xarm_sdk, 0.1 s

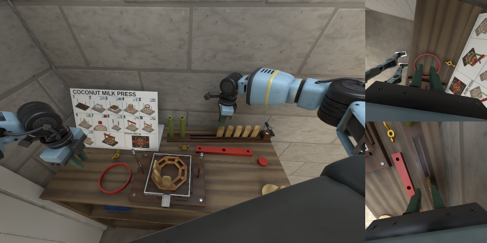R 554 -334 136, 0 0 -100, 93 -36 0, 26. L 479 252 172, -1 2 -100, 94 -35 -1, 18. Base. Head -16 45. Camera 144 -22 619, 68 -19 -71, -27 -96 0
right.set_servo_cartesian([553.6, -334.1, 136.4, 180.0, -0.2, 69.0])
right.set_gripper_position(199)
left.set_servo_cartesian([478.7, 252.3, 171.6, -179.2, -0.9, 69.6])
left.set_gripper_position(136)
base.move(0.0, 0.0, 0.0)
head.move(-15.9, 44.9)

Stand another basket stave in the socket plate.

right.set_servo_cartesian([559.4, -348.1, 119.7, 180.1, -0.2, 73.6])
left.set_servo_cartesian([478.3, 252.1, 171.1, -179.1, -0.9, 69.6])
